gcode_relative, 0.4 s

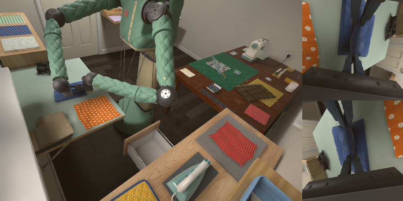R 691 95 867, -25 -58 -77, 2 80 -61, 10. L 591 106 867, 12 -62 -77, -16 -78 61, 7. Base. Camera 838 1037 1663, -53 -50 -69, -78 61 16

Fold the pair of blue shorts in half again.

T1 G91 G1 X0.9 Y15.4 Z-18.6 A-3.3 B0.3 C0.4 S5.8
T2 G91 G1 X2.0 Y14.7 Z-18.2 A-2.9 B0.5 C-0.2 S4.8
